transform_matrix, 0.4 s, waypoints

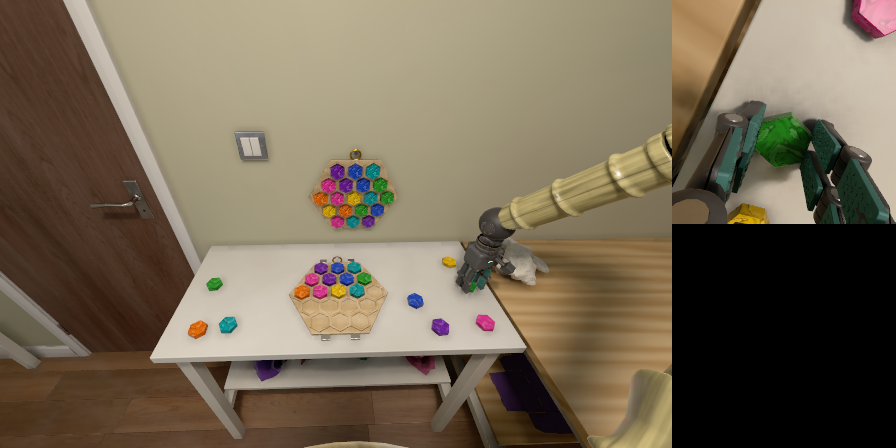R 570 -560 30, 0 -1 -100, -4 100 -1, 43. Base. Head -13 36. Camera 136 -21 660, 78 -18 -59, -22 -97 0
matrix: -0.999 -0.040 -0.001 0.570 -0.040 0.999 -0.006 -0.560 0.001 -0.006 -1.000 0.030; gripper: 0.043
base: 0.000 0.000 0.000
head: -0.227 0.634

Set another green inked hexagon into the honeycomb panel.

matrix: -1.000 -0.008 0.001 0.573 -0.008 1.000 -0.003 -0.542 -0.001 -0.003 -1.000 0.062; gripper: 0.036
